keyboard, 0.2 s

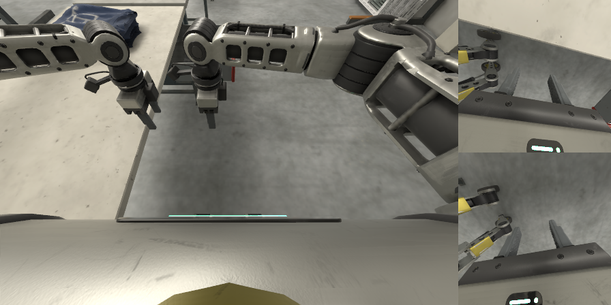R -51 368 323, 0 100 -1, 0 1 100, 58. L -235 370 321, 0 100 -1, -1 1 100, 57. Base. Head 0 62. Camera 1230, 0 88 47, 100 0 0

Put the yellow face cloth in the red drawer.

B -66 0 0.1
